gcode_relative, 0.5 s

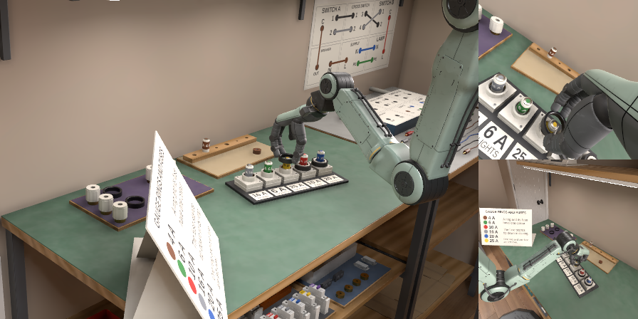R 534 -191 86, 0 0 -100, 95 -31 0, 41, tips 20 25 149, 31 84 150, 8 85 150, -13 51 67. Base. Camera -129 1282 723, 45 -81 -38, -86 -51 8

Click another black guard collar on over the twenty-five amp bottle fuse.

G91 G1 X0.8 Y0.1 Z-31.4 A0.0 B0.0 C0.0 S26.4
